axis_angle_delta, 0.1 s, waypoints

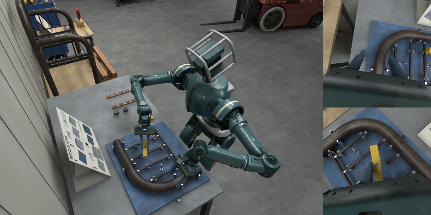R 485 62 115, 26 51 -82, 89 -45 1, 22. L 454 329 151, 55 -6 -83, -10 -100 1, 68. Base. Camera 766 785 1100, -35 -66 -67, -87 49 -1

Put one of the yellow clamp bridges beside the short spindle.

right position: -2.4 5.9 0.0; rotation: 0.02 0.04 1.00 14.3; gripper: 0.0
left position: 0.0 0.0 0.1; rotation: 0.13 0.23 0.96 0.3
base: 0.0 0.0 -0.1
